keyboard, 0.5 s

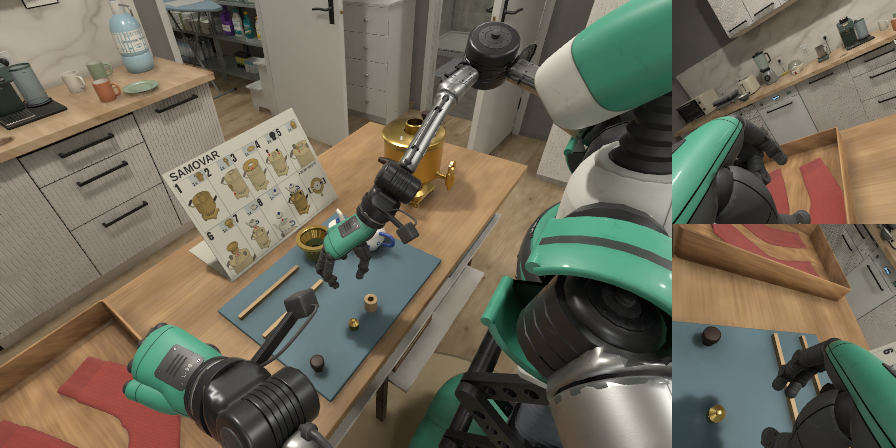R -15 562 492, 1 100 0, -97 1 -23, 36, tips 14 21 124, 24 72 125, 6 72 125, -10 41 66, -21 39 60. L -218 419 241, -34 86 37, 83 46 -31, 32, tips 16 -14 124, 15 -79 126, 6 -44 74, -10 -40 66, -21 -39 60. Base. Camera 699, -4 65 76, 100 6 0

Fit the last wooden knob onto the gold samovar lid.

R> a48 f40 s95 x1
